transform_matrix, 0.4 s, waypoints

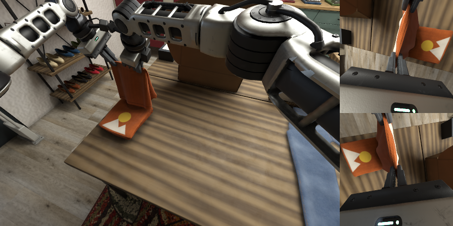R 598 115 1054, 43 9 -90, 85 -37 37, 7. L 647 224 1054, 22 -38 -90, -85 37 -37, 7. Base. Head 0 49. Camera 118 0 1339, 66 0 -75, 0 -100 0
right matrix: 0.299 0.852 0.430 0.598 0.923 -0.372 0.095 0.115 0.241 0.369 -0.898 1.054; gripper: 0.007
left matrix: -0.475 -0.851 0.225 0.647 -0.847 0.373 -0.379 0.224 0.239 -0.370 -0.898 1.054; gripper: 0.007
base: 0.000 0.000 0.000
head: -0.001 0.848

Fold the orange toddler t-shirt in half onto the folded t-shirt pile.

right matrix: 0.298 0.851 0.433 0.598 0.924 -0.371 0.091 0.116 0.238 0.373 -0.897 1.054; gripper: 0.006
left matrix: -0.475 -0.851 0.226 0.647 -0.847 0.372 -0.379 0.224 0.239 -0.371 -0.897 1.054; gripper: 0.006
head: 0.017 0.845
